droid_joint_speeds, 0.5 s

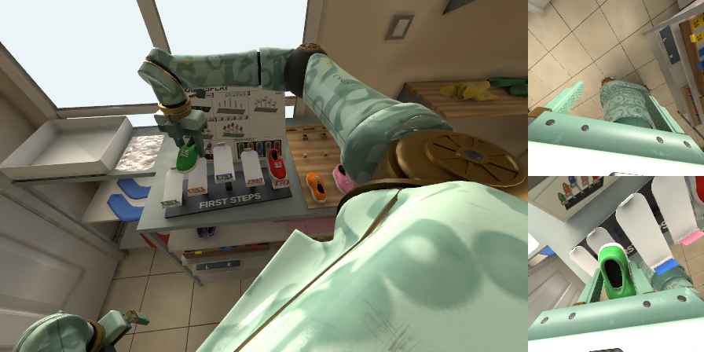R joints 94 42 -90 86 -125 108 72, 530 -248 1031, -1 0 -100, -89 -46 1, 46. L joints 7 -3 -11 100 43 -128 56, 376 166 768, 0 0 -100, 0 -100 0, 110. Torso joints 374. Base. Head -50 49. Camera 104 -60 1407, 42 -50 -76, -76 -65 0

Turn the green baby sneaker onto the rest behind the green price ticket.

[-0.16, -0.68, -0.09, -0.96, 0.10, -0.31, -0.90, 0.67, 0.00, 0.00, 0.00, 0.00, 0.00, 0.00, 0.00, 0.00, 0.000, 0.000, 0.000, 0.000, 0.00, 0.00]
